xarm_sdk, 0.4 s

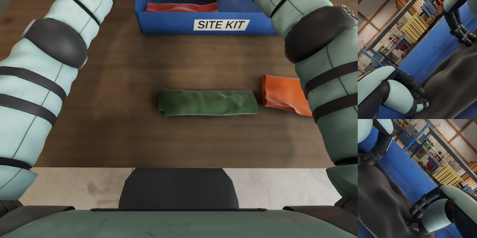R 803 -68 29, 24 6 -97, 97 8 24, 7, tips 12 29 105, 18 49 106, 4 49 106. L 806 67 29, 24 -6 -97, -97 8 -24, 8, tips 13 -29 104, 18 -49 105, 4 -50 105. Base. Head 0 55. Camera 210 0 338, 31 0 -95, 0 -100 0
right.set_servo_cartesian([802.7, -67.6, 29.5, 166.0, -2.1, 95.2])
right.set_gripper_position(76)
right.move_thumb(12.3, 29.4, 104.8)
right.move_index(17.7, 49.1, 105.5)
right.move_middle(3.8, 49.3, 105.7)
left.set_servo_cartesian([806.4, 67.0, 28.6, -166.1, -2.0, -95.0])
left.set_gripper_position(80)
left.move_thumb(13.1, -29.3, 104.3)
left.move_index(17.9, -49.5, 105.3)
left.move_middle(3.6, -49.5, 105.3)
base.move(0.0, 0.0, 0.0)
head.move(0.0, 55.0)

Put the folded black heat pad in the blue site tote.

right.set_servo_cartesian([802.5, -68.1, 22.9, 166.0, -2.1, 95.2])
right.set_gripper_position(74)
right.move_thumb(12.4, 29.3, 104.9)
right.move_index(17.7, 49.3, 105.6)
right.move_middle(3.8, 49.2, 105.7)
left.set_servo_cartesian([806.3, 67.0, 22.0, -166.1, -2.0, -95.0])
left.set_gripper_position(82)
left.move_thumb(13.1, -29.0, 104.4)
left.move_index(18.1, -49.5, 105.6)
left.move_middle(3.6, -49.7, 105.4)
base.move(0.1, -0.2, 0.0)
